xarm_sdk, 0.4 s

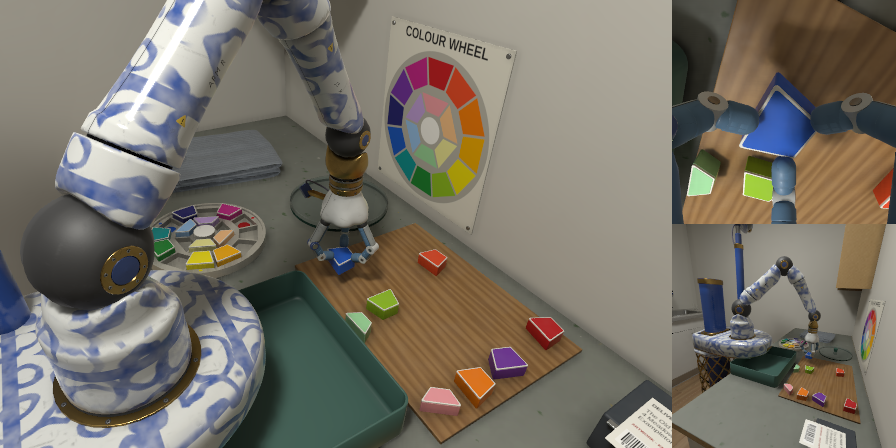R 464 162 69, 0 0 -100, 99 -12 0, 39, tips 0 -27 133, 24 14 133, -24 14 133. Base. Camera 71 -413 614, 45 69 -56, 85 -53 3
arm.set_servo_cartesian([463.9, 162.2, 69.3, 179.8, 0.2, 83.4])
arm.set_gripper_position(234)
arm.move_thumb(0.0, -26.9, 132.7)
arm.move_index(24.0, 14.1, 132.8)
arm.move_middle(-24.3, 14.0, 132.9)
base.move(0.0, 0.0, 0.0)

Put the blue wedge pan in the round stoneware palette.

arm.set_servo_cartesian([404.3, 243.0, 80.5, 180.2, -0.1, 72.4])
arm.set_gripper_position(146)
arm.move_thumb(0.0, -21.3, 129.9)
arm.move_index(15.0, 9.9, 127.8)
arm.move_middle(-16.2, 10.6, 128.9)
base.move(0.0, 0.2, 0.0)
